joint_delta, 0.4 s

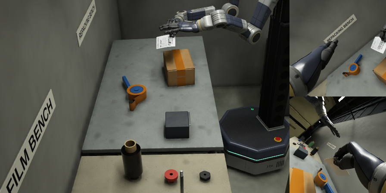R joints -19 20 27 68 88 -63 -104, 581 -10 265, 54 65 -54, 22 51 83, 0, tips 16 40 124, 24 51 124, 6 50 124, -10 43 56, -22 42 51. L joints 4 31 18 89 40 -74 -48, 619 217 345, 43 -24 -87, -76 43 -49, 30, tips 56 -104 75, 27 -143 97, 5 -153 102, -17 -144 97, -39 -120 89. Torso joints 734. Base. Camera 1093 1782 1113, -15 -82 -56, -97 23 -8

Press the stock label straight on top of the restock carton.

R522497496464505430436500t502510497i499495498m500495497r500500500l500500500 L530523467410539399388501t500500500i500500500m500501500r500500500l500498497 B500500500
